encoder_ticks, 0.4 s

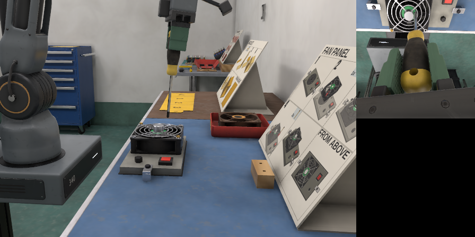R joints -1 4 93 -3 90 -14, 433 -3 264, -12 -5 -99, 25 -97 2, 31. Torso joints 398. Base. Camera 503 -768 288, -8 97 -25, 100 9 1
2039,2089,3104,2019,3075,1893,31,398,0,0,2048

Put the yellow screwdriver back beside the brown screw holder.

2041,2135,3054,1993,3089,1711,22,398,0,0,2048
